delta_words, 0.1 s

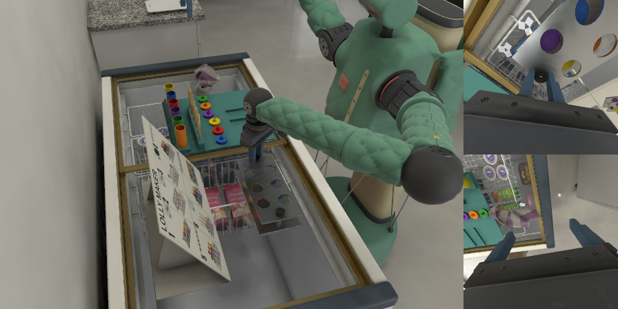R -189 633 1606, 0 100 0, -32 0 95, 110. L 77 843 922, 0 100 0, -64 0 -77, 25. Base. Camera 906, 0 67 74, 100 0 0

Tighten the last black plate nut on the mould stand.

R right 0 tipaway 0 L right 1 near 2 cw 27 close 25 B500500500
